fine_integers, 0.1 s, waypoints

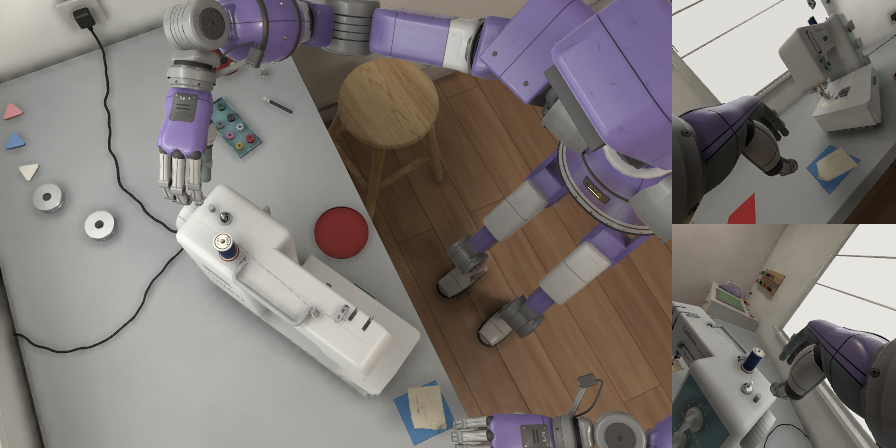R 573 -354 371, 33 34 -88, 63 62 47, 39, tips 15 21 124, 21 73 125, 4 75 125, -12 76 122. L 444 169 129, 40 -29 -87, -70 51 -50, 40, tips 15 -19 125, 21 -74 125, 4 -74 125, -13 -75 121. Camera 619 39 1144, -20 -27 -94, -79 61 -1
57331,-35393,37103,11161,26580,6743,3852,1527,2052,12416,2077,7340,12509,413,7467,12489,-1245,7597,12186,44373,16867,12921,-12864,25222,-6707,4041,1461,-1881,12466,2113,-7416,12540,429,-7427,12516,-1260,-7488,12131

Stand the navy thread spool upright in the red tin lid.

58120,-32016,37418,10794,27692,5054,4136,1535,1857,12449,2078,7578,12576,429,7538,12458,-1250,7631,12182,44397,16877,12831,-12694,25259,-6838,4029,1533,-1892,12470,2075,-7500,12579,432,-7432,12513,-1257,-7494,12128
